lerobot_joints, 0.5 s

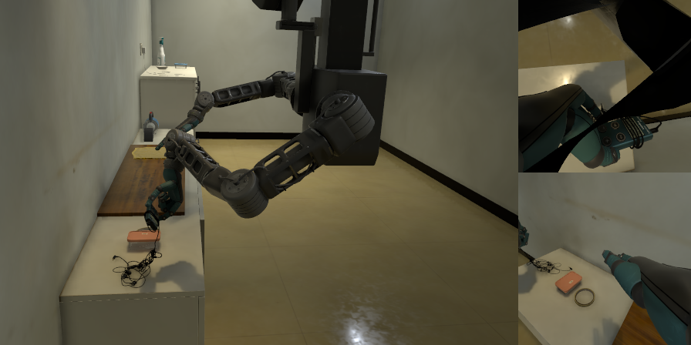R joints 71 95 -83 111 119 -43 -9, 453 -382 277, -13 42 -90, 96 29 0, 29, tips 55 104 74, 27 144 96, 4 154 102, -18 145 97. L joints 52 8 -64 87 26 -115 -95, 545 68 206, 70 52 -49, 52 10 85, 25, tips 17 -20 124, 16 -75 126, 6 -45 62, -10 -43 55. Torso joints 55. Base. Camera 452 1412 715, -15 -95 -28, -99 15 4
{"right_j1.pos": 71.2, "right_j2.pos": 95.2, "right_j3.pos": -83.1, "right_j4.pos": 111.0, "right_j5.pos": 118.8, "right_j6.pos": -43.1, "right_j7.pos": -8.6, "right_grip.pos": 31, "right_thumb_x.pos": 55.3, "right_thumb_y.pos": 104.1, "right_thumb_z.pos": 74.2, "right_index_x.pos": 26.9, "right_index_y.pos": 143.6, "right_index_z.pos": 96.4, "right_middle_x.pos": 4.1, "right_middle_y.pos": 153.6, "right_middle_z.pos": 102.1, "right_ring_x.pos": -18.0, "right_ring_y.pos": 144.6, "right_ring_z.pos": 97.2, "left_j1.pos": 51.7, "left_j2.pos": 8.3, "left_j3.pos": -64.0, "left_j4.pos": 87.4, "left_j5.pos": 26.2, "left_j6.pos": -115.2, "left_j7.pos": -95.2, "left_grip.pos": 26, "left_thumb_x.pos": 17.1, "left_thumb_y.pos": -20.2, "left_thumb_z.pos": 124.5, "left_index_x.pos": 15.7, "left_index_y.pos": -74.8, "left_index_z.pos": 125.6, "left_middle_x.pos": 6.3, "left_middle_y.pos": -44.8, "left_middle_z.pos": 62.1, "left_ring_x.pos": -9.9, "left_ring_y.pos": -42.9, "left_ring_z.pos": 55.2, "t1.pos": 55.4, "forward.pos": 0.0, "left.pos": 0.0, "turn_left.pos": 0.0}

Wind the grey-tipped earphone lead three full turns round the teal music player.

{"right_j1.pos": 71.2, "right_j2.pos": 95.1, "right_j3.pos": -83.2, "right_j4.pos": 110.8, "right_j5.pos": 118.9, "right_j6.pos": -43.0, "right_j7.pos": -8.8, "right_grip.pos": 30, "right_thumb_x.pos": 55.3, "right_thumb_y.pos": 104.2, "right_thumb_z.pos": 74.1, "right_index_x.pos": 26.8, "right_index_y.pos": 143.2, "right_index_z.pos": 97.3, "right_middle_x.pos": 4.4, "right_middle_y.pos": 153.4, "right_middle_z.pos": 101.9, "right_ring_x.pos": -17.9, "right_ring_y.pos": 144.6, "right_ring_z.pos": 97.1, "left_j1.pos": 62.0, "left_j2.pos": 4.6, "left_j3.pos": -66.8, "left_j4.pos": 67.9, "left_j5.pos": 50.0, "left_j6.pos": -115.0, "left_j7.pos": -79.9, "left_grip.pos": 10, "left_thumb_x.pos": 18.7, "left_thumb_y.pos": -47.5, "left_thumb_z.pos": 116.6, "left_index_x.pos": 18.2, "left_index_y.pos": -48.0, "left_index_z.pos": 118.0, "left_middle_x.pos": 6.3, "left_middle_y.pos": -44.8, "left_middle_z.pos": 62.0, "left_ring_x.pos": -9.9, "left_ring_y.pos": -42.1, "left_ring_z.pos": 55.8, "t1.pos": 57.0, "forward.pos": 0.0, "left.pos": 0.1, "turn_left.pos": 0.0}
